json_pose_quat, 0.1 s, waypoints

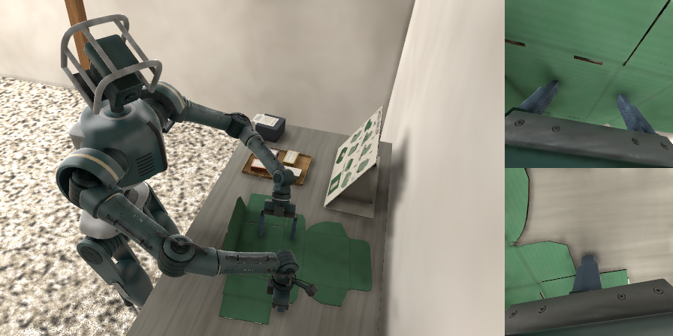R 593 -193 12, 1 0 -100, 9 -100 0, 0. L 517 91 18, 5 -50 -86, 100 9 0, 100. Base. Camera 678 -942 1136, -19 76 -62, 97 26 2
{"right": {"position": [0.593, -0.193, 0.012], "rotation": [0.001, -0.999, -0.045, -0.004], "gripper": 0.000}, "left": {"position": [0.517, 0.091, 0.018], "rotation": [0.194, 0.650, 0.713, -0.175], "gripper": 0.100}, "base": [0.000, 0.000, 0.000]}

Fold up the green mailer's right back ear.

{"right": {"position": [0.591, -0.180, 0.011], "rotation": [0.002, -0.999, -0.050, -0.005]}, "left": {"position": [0.516, 0.091, 0.009], "rotation": [0.191, 0.651, 0.714, -0.172]}, "base": [-0.001, 0.001, 0.001]}
